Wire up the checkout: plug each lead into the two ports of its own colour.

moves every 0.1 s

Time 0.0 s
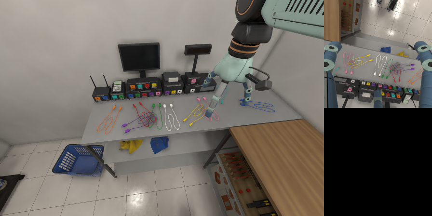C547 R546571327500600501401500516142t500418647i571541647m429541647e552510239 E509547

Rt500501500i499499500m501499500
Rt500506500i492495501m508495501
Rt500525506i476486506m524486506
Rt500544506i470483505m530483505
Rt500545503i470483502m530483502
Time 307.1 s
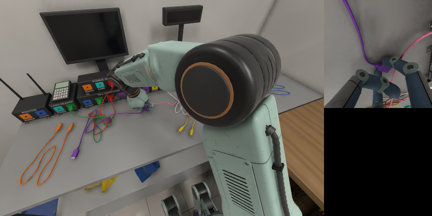C547 R476619360518595526554469578027t500528602i515509647m484509647e519526286 E479547

Rm506501499
Ri495498499
Ri495498498m506501498
Ri489494498m512495498
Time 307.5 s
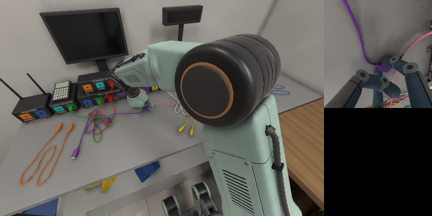C547 R476619360518595526554469578026t500528602i515509647m485509647e519526286 E479547

Ri477486485m522488487
hold
Ri477491485m521491487
Ri479499490m520495489
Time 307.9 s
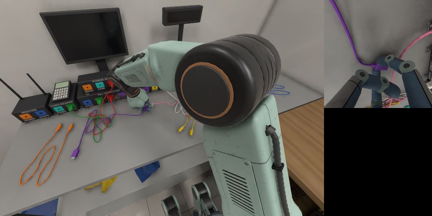C547 R476619360518595526554469578022t500528602i514499644m486504646e519526286 E479547

Ri479503491
Ri480503492m520495489
hold
hold
hold
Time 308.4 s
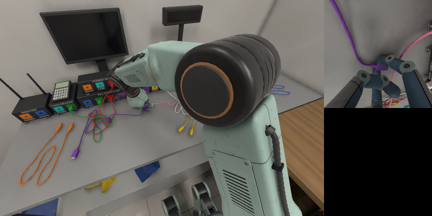C547 R476619360518595526554469578022t500528602i514500645m486504646e519526286 E479547

hold
R500495500t500499500i488501496m513497494
R500487501500499500500
R500478504502490500500t500499499i487501495
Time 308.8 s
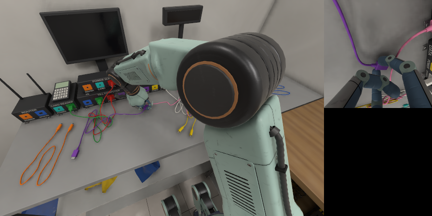C547 R476616360517595526552469580022t500527602i514500645m486504646e520526285 E479547

R499475508503481500500t500500498
R499483515503474499500t500500498m513497494
R499493522504469499500i491500497m508498497
R502500524504467500500
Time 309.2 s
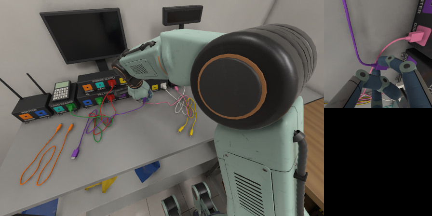C547 R475610368505593536516463592022t500527600i514500645m485504647e524523283 E479547

R506503523504469501500
R510506524504478501500
R511508524502487501500
R509508519501493500500t500499499
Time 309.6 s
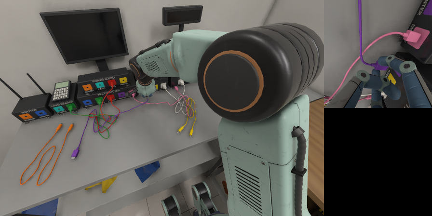C547 R479612378493592540489460591022t500527600i514501645m485504647e527523285 E479547

R507506513
R504503505t500500499
hold
R500500500m509499497
Rt500501501
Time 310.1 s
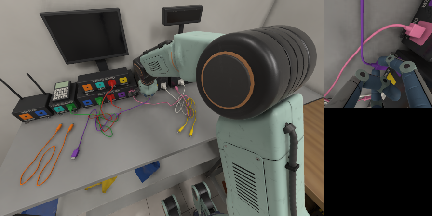C547 R480613380493591540488459591022t500527599i514501645m485504647e527524287 E479547

Rt500501504i491499496m509500497
R500499501500499500500
R499498502500497500500i491498496
R498497502500494500500
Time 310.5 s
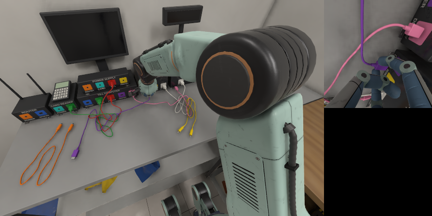C547 R480613381493591540487459590022t500528603i514501645m485504647e527524287 E479547

R498497503500493500500
R499497503500494500500
R500499502500496500500
hold
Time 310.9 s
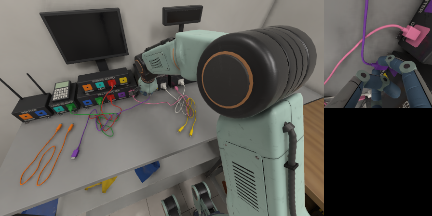C547 R479612382489591539479459589023t500528603i514500645m485504647e527524287 E479547

hold
R499500502500501499500
R499500504500502499500
R498500504
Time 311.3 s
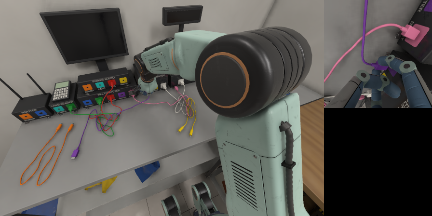C547 R479612383490591539479459589023t500528603i514500645m485504647e526525288 E479547

R499500504
R499500504
R498500505
R498500504
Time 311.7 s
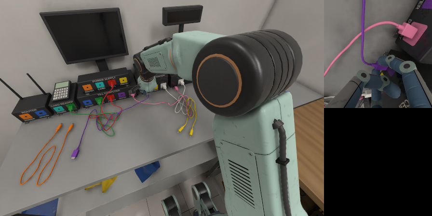C547 R478612385491591539480460589023t500528603i514500645m485504647e526526290 E479547

R499500504
R499500504
R499500503501500500500
R499500503
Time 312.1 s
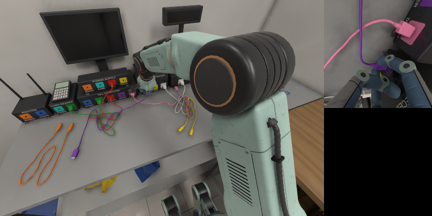C547 R478612386491591540480459589022t500528603i514499645m485503647e525527290 E479547

R499500502502500501500
R499500502
hold
hold
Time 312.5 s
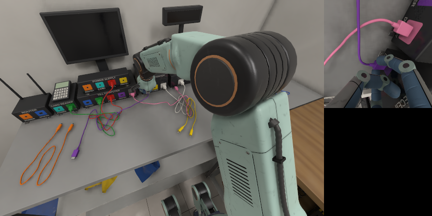C547 R477612386490591541480458588022t500528603i514497644m485503647e525526290 E479547

hold
hold
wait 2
Ri488504499m507501500
Ri476501488m523494487
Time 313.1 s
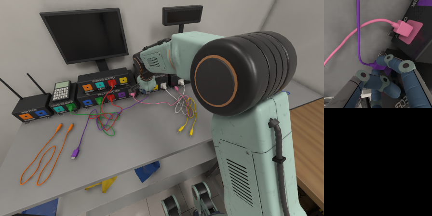C547 R477612386490591541480458588023t500528603i513497644m485504647e525526290 E479547

Rm524493486
Ri479501489m525492484
Ri479502489m524493485
Ri479503490
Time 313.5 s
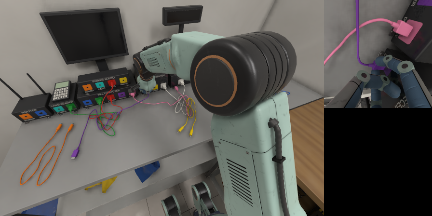C547 R477612387490591541480457588021t500528603i512496644m485503647e525527290 E479547

hold
hold
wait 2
R500500501501500500500
R500500502502500500500
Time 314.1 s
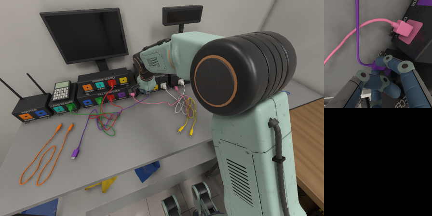C547 R477612387490590542480457588021t500528603i512496644m485503646e525526290 E479547

R499500502502500501500
hold
hold
hold
R500500500499500499500t500499500i487502495m515497493
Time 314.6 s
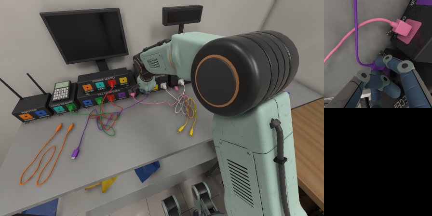C547 R477612387489590543481455587022t500528603i512496643m485502646e525526290 E479547

R501501499498500499500
R501501498497500499500t500499499
R501500498t500500498
R501500498499500499500t500500498
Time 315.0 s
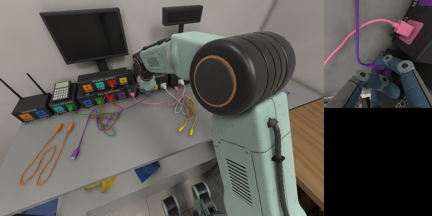C547 R478612386490591540480458589021t500527602i512496643m484502646e525527290 E479547

Ri492501497m509497496
hold
R500501500
hold
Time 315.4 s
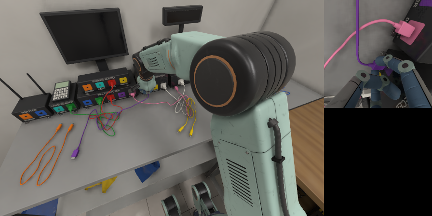C547 R478612386491591540480459589022t500527601i513496643m484502646e525527290 E479547

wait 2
Rt500501502
hold
R501500497
R503500494
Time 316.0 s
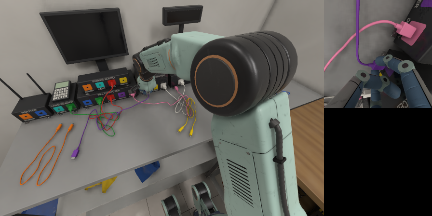C547 R478612385491591540480459589023t500528602i513496643m484502646e525526290 E479547

R504499491
R504500490
R503500491
R502500494
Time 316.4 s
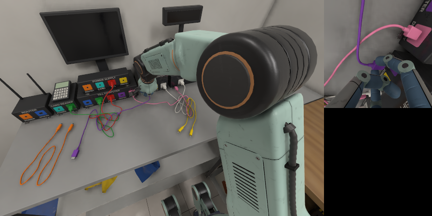C547 R479612381491591540480459589022t500528603i513496643m484502646e527524287 E479547

R501499497
R500500499499500500500
hold
hold
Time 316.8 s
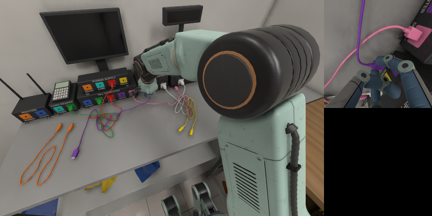C547 R480612381491591539480460589023t500529602i513496643m484502646e527524287 E479547

R499500503501500500500
R497499506503500499500
R496499507503500499500
R497499507503500499500
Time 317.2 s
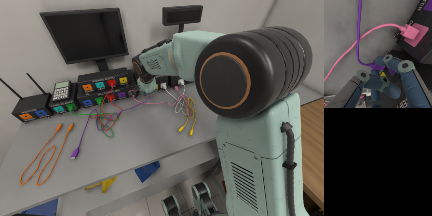C547 R478612383492590543480457588023t500528602i513496643m484502646e526524287 E479547

R497500506
R498500505
R498500505
R499500505
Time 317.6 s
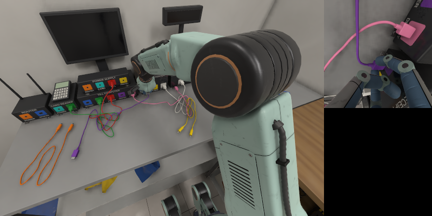C547 R477612386492590543480456587023t500528602i513496643m484502646e525526289 E479547

R499500504
R499500504
R499500503
R499500503
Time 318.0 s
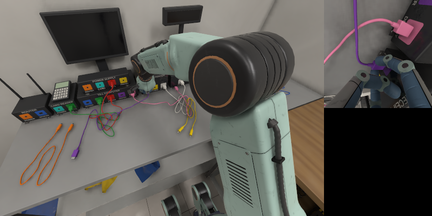C547 R477612387492590543480456587023t500529602i513495643m484501646e525527290 E479547

R499500503501500500500
R499501503502500500500
hold
hold
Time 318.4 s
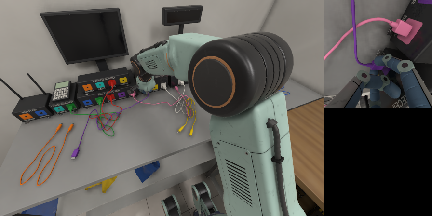C547 R477612388492589545480455587023t500528603i513494643m484500646e524527290 E479547

hold
Ri476506490m523498489
Ri475506489m524498488
hold
Rm525497488
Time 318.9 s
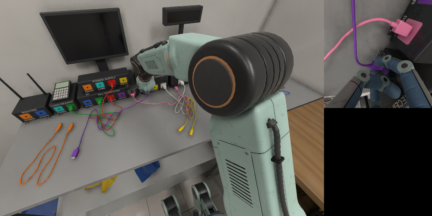C547 R477612388492589545480455587022t500529602i511494642m484500646e524527290 E479547

Ri477506490
hold
hold
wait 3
R499500502501499501500
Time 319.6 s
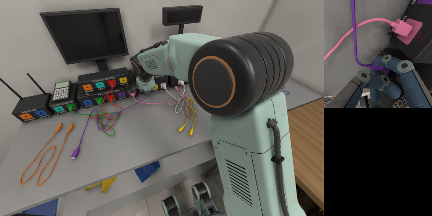C547 R477612388492589545480454587022t500528602i511494642m484500646e524527290 E479547

R499500503
R499500503502500501500
R499501503
hold
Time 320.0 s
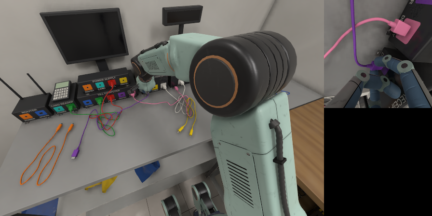C547 R477611388491588547480453586022t500529602i511494642m484500646e525526290 E479547

hold
R499502503500508500500
R499503503500515500500
R499503504501511500500
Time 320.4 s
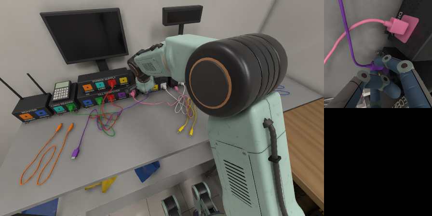C547 R477612388497588547491453588022t500528603i511494642m484500646e523527290 E479547

R499502504502504501500
R500500504502501501500
R500499505
R500500505502500500500
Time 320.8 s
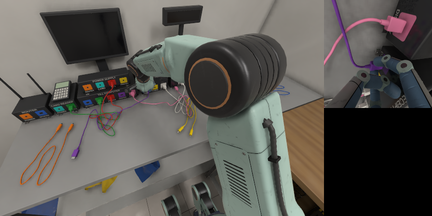C547 R477612389497587549493451587022t500529602i511492642m484500646e523527290 E479547

R500502505
R500504504502500501500
R499504505
R498502505
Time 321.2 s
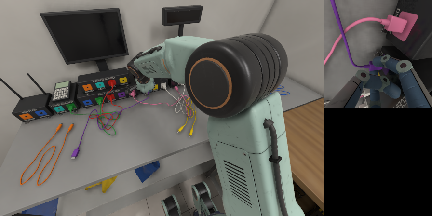C547 R476612389497586550494449586023t500528602i510491641m483499646e523527290 E479547

R498500505501500500500
R498498505502500501500
R499498504
R500499504
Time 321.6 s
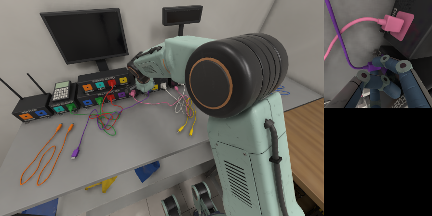C547 R476612390496586551494448585023t500528602i510491641m483500646e523527290 E479547

R500502504
hold
hold
hold
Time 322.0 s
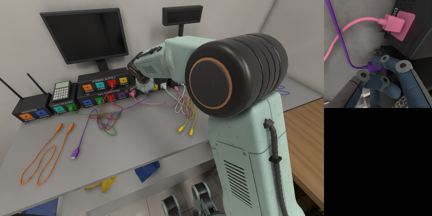C547 R476612390496586551494448585023t500529602i510491641m483500646e523527290 E479547

R497500504502499500500
R496499505504499501500
R497498505
R499497506502500501500
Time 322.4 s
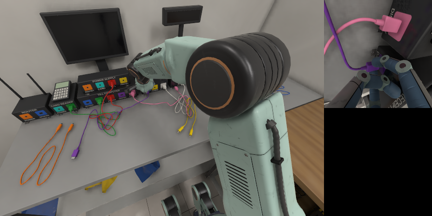C547 R476611390495584554494446584023t500528603i509491640m483499646e523527290 E479547

R501500505
R501503505
R500505504501500500500
R499505504
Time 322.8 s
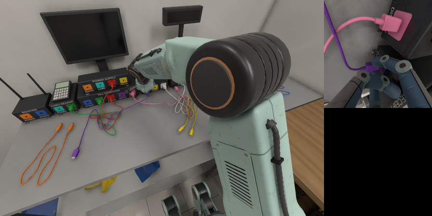C547 R476612391495583555495445583023t500529602i509490640m483499646e523527290 E479547

R498503504
R497499503
R498497504
R499497505
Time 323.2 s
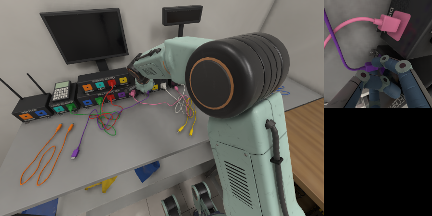C547 R475611391495584555495445583023t500528602i509490640m482499646e523527290 E479547

R501500505
R501502505
R500503504
R499503504
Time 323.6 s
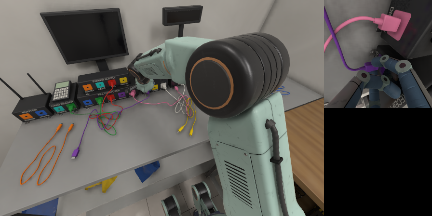C547 R476612391495583555495445583024t500528602i509490640m483499646e523527290 E479547

R498502504
R499500504
hold
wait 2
R500501502t500499498
